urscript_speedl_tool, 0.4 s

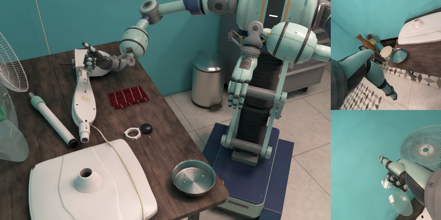R -308 719 1141, -25 -20 -95, -88 -37 31, 0, tips 68 94 80, 22 39 60, 5 38 58, -12 35 51. L 241 729 960, 0 100 0, 37 0 93, 96, tips 15 12 123, 21 -106 124, 4 -106 125, -13 -107 122. Camera 982, 0 64 77, 100 0 0

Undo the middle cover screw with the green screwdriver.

speedl(in_tool([0.006, -0.072, -0.026, 1.05, 0.08, 0.09]), a=5) # right
rq_move(255) # right
set_thumb([0.000, 0.000, 0.000]) # right
set_index([0.000, 0.000, 0.000]) # right
set_middle([0.000, 0.000, 0.000]) # right
set_ring([0.000, 0.000, 0.000]) # right
speedl(in_tool([0.000, 0.000, 0.000, 0.00, 0.00, 0.00]), a=5) # left
rq_move(0) # left
set_thumb([0.000, 0.000, 0.000]) # left
set_index([0.000, 0.000, 0.000]) # left
set_middle([0.000, 0.000, 0.000]) # left
set_ring([0.000, 0.000, 0.000]) # left
